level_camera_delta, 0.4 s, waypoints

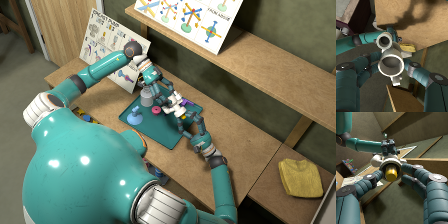R 120 954 712, -62 -56 55, 66 -75 -1, 33, tips 0 -25 145, 12 24 147, -12 25 146. L 61 906 766, 64 53 -55, 49 27 83, 35, tips 0 26 145, 12 -26 146, -12 -26 146. Base. Camera 1176, 5 79 61, 100 -6 0

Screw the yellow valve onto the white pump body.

R523483478506505493501t500500500i500500500m500499500 L500499500500500500485t500478492i500517494m500519494 B500500500
